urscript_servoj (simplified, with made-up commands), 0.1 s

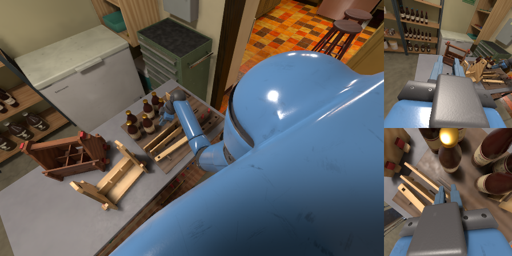R joints 22 14 90 27 -92 -68, 561 -303 129, 33 35 -88, 76 -65 3, 16. L joints 96 -6 143 100 -109 -40, 270 403 445, 96 -24 -13, -24 -97 5, 26. Torso joints 826. Base. Camera 78 -50 878, 37 -39 -84, -72 -69 0
right: servoj([0.3861, 0.2377, 1.5714, 0.4637, -1.6059, -1.1856])
right: rq_move(211)
left: servoj([1.6733, -0.1031, 2.4991, 1.7432, -1.9002, -0.6900])
left: rq_move(184)
set_torso([0.826])
set_base([0.000, 0.000, 0.0000])

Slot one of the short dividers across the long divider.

right: servoj([0.4466, 0.2707, 1.5221, 0.4471, -1.5468, -1.1091])
set_base([0.000, 0.000, 0.0001])
